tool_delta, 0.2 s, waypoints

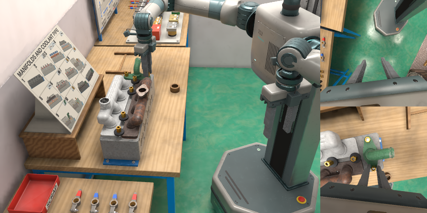R -97 825 1372, 0 100 0, 43 -1 90, 25. L 324 681 765, 0 100 0, 95 0 31, 58. Base. Camera 970, -3 60 80, 100 4 0

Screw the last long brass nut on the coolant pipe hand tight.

R501500500500500381500 L499500500499500500500 B500500500
